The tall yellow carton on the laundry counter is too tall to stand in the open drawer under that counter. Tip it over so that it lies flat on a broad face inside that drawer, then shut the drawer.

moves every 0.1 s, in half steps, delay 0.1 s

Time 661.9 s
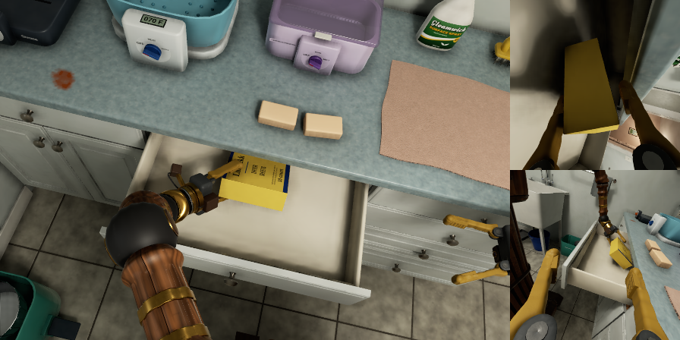C565 R611681295403523506506499600100e680610241 L510725347573540556510413549075e473634279

L505516474473500507514
L508522467462500510500
L506522464462500510507
L503514463471500508500
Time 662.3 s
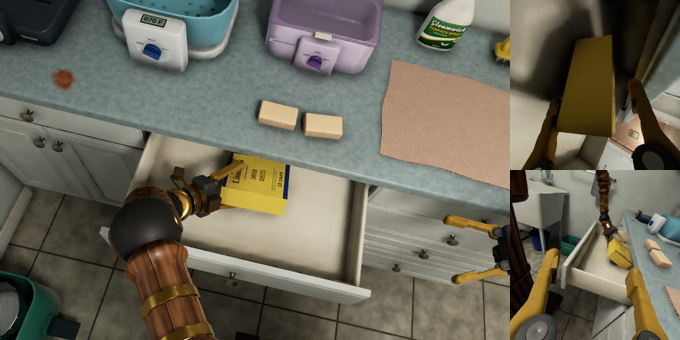C565 R611681295403523506506499600100e680610241 L511728344571550549513422562098e475632280

L497508462482500505500
L492502462491500503500
L490500464
L493498467
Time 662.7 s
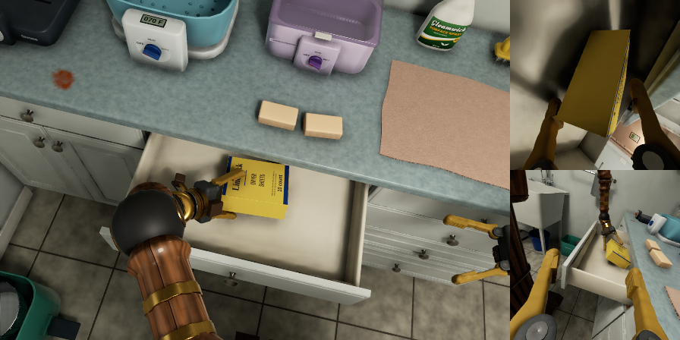C565 R611681295403523506506499600100e680610241 L511730338570557543514430570098e476628281

L495498474
hold
hold
hold
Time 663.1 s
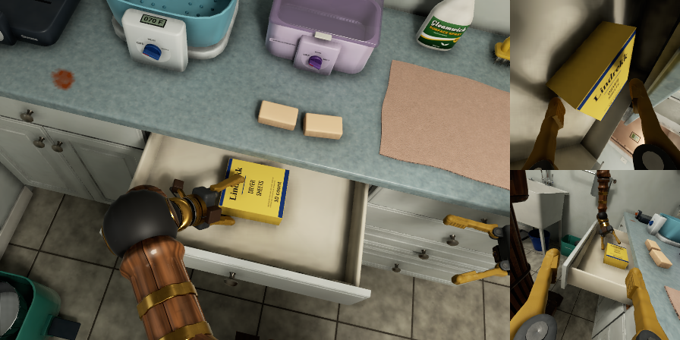C565 R611681295403523506506499600100e680610241 L511730335570558543515430570098e474627281

hold
L497486489501500502500e520506510
L495472482503500505500
L489446467508500509500
